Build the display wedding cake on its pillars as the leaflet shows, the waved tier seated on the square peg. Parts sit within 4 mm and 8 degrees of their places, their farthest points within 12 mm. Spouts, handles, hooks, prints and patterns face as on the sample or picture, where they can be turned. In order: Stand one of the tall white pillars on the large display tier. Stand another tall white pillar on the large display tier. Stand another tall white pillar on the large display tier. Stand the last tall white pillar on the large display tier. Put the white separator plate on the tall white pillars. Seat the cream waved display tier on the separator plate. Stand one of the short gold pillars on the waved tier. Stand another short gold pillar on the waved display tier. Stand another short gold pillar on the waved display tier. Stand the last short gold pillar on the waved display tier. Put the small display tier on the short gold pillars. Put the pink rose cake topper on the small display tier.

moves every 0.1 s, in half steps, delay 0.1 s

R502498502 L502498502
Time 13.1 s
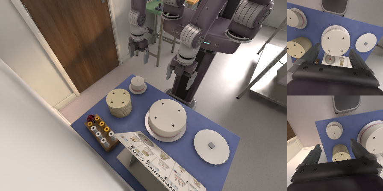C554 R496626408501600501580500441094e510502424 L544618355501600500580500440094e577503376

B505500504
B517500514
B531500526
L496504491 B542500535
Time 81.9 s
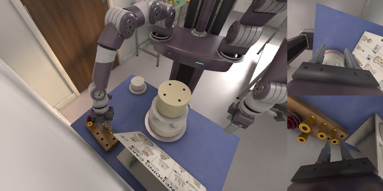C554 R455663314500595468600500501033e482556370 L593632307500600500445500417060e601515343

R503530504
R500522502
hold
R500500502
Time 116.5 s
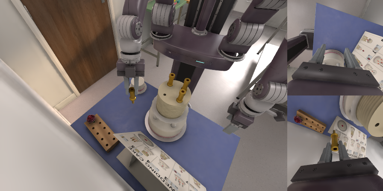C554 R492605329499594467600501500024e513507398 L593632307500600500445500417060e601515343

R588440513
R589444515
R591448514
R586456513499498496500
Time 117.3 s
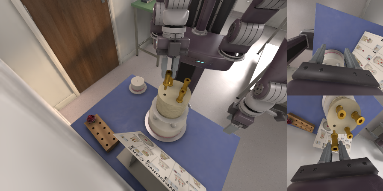C554 R525586333499594467600501500024e527499413 L593632307500600500445500417060e601515343

hold
R501498504
R501500504
R501516504
R499534506
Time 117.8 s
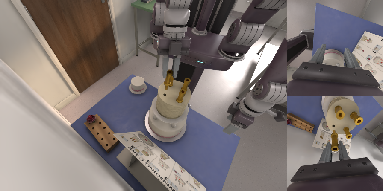C554 R526586333500594467600500501024e527498413 L593632307500600500445500417060e601515343

R499540506
R499534504
R498530502500500500500
R501532504
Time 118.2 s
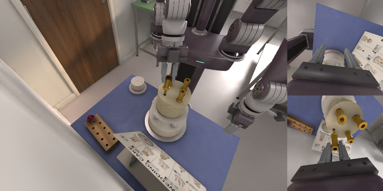C554 R526594333500594467600500501024e527500410 L593632307500600500445500417060e601515343

R501534504
R501536504
R501528504
R501518504
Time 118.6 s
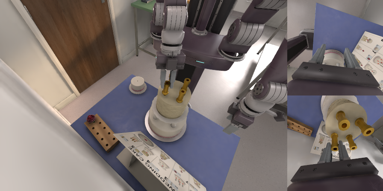C554 R526600333500595467600500501024e527502406 L593632307500600500445500417060e601515343

R499508504
hold
hold
R501500504500500500510
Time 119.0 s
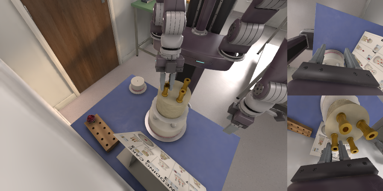C554 R526604333500594467600500501024e527503405 L593632307500600500445500417060e601515343

hold
hold
hold
R498484502
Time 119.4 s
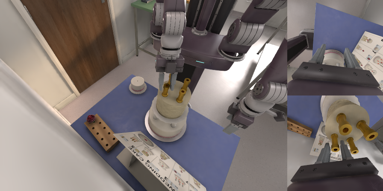C554 R526604334500594467600500501034e527503405 L593632307500600500445500417060e601515343

R498462502
R488454513
R468460533498498500500
R449488551496498501500e488484543
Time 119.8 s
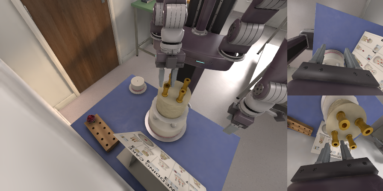C554 R525598334500594467600500501034e527501409 L593632307500600500445500417060e601515343

R439530561496496501500
R436554564496496503500
R434562567497500505500
R432562569504500509500
